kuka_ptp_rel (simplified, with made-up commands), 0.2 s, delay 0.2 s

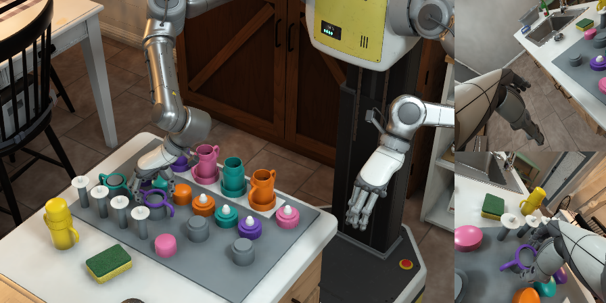R joints 82 37 -90 71 -123 77 -76, 736 -166 69, 0 0 -100, 71 -70 0, 54, tips 13 15 134, 25 86 136, 7 86 135, -11 44 68. L joints 28 76 -35 136 44 -75 65, 553 333 183, 0 0 -100, -100 -1 0, 104, tips 9 10 133, 25 -112 135, 7 -113 135, -11 -113 131. Torso joints 838. Base. Camera 1700 908 1366, -59 -51 -63, -63 77 -3

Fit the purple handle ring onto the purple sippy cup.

R: PTP_REL {A1 2.17, A2 1.80, A3 1.41, A4 2.96, A5 5.09, A6 11.05, A7 11.83}
R: GRIP(39.4)
R: SET_ring({ring_x 0.0, ring_y 0.5, ring_z -1.9})
L: PTP_REL {A1 0.07, A2 -0.05, A3 -0.04, A4 -0.06, A5 0.02, A6 -0.03, A7 -0.03}
